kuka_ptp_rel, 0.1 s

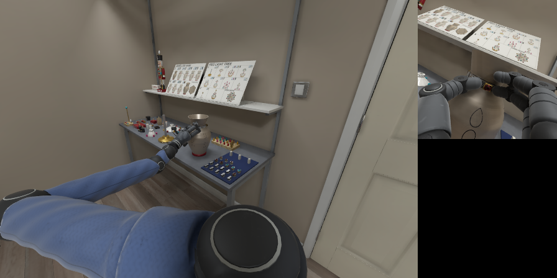R joints 82 -3 102 110 -27 -4 -9, 472 -987 971, -15 -95 28, -89 25 37, 21, tips 0 -23 159, 15 21 160, -15 21 160. Torso joints 432. Base. Head -72 22. Camera 84 -93 1285, 28 -88 -38, -95 -31 0

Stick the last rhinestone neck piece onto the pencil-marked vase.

PTP_REL {A1 -0.06, A2 -0.16, A3 0.03, A4 0.10, A5 -0.01, A6 0.08, A7 0.07}
GRIP(21.6)
